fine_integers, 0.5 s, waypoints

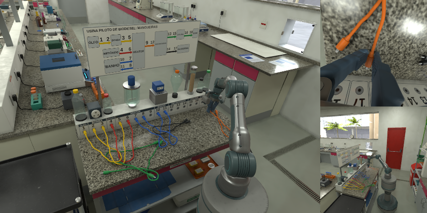R 657 -224 40, 4 17 -98, -11 98 17, 16. Base. Camera -477 642 962, 78 -30 -55, -34 -94 4
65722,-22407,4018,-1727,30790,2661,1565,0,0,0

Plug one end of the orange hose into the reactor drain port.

63627,-18181,9561,-1729,30811,2704,42,-1,4,0
